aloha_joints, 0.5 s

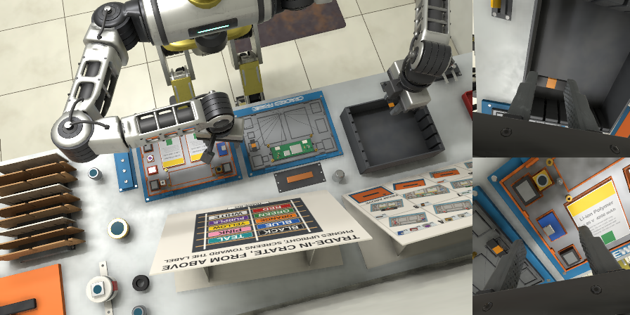R joints 99 25 -92 117 -82 89 -69, 335 -42 42, 0 -1 -100, -32 -95 1, 64. L joints 128 81 -113 110 -80 102 -62, 362 395 99, 0 0 -100, 100 -1 0, 33. Torso joints 231. Base. Camera 668 -67 989, -29 5 -96, 25 97 -2
[2.226, 1.416, -1.966, 1.923, -1.394, 1.774, -1.075, 0.30, 1.730, 0.434, -1.597, 2.044, -1.423, 1.547, -1.208, 0.58, 0.231, 0.000, 0.000, 0.000]

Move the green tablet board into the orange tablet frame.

[2.227, 1.415, -1.966, 1.922, -1.394, 1.775, -1.075, 0.27, 1.735, 0.283, -1.608, 1.898, -1.422, 1.530, -0.854, 0.42, 0.231, 0.000, 0.000, 0.000]
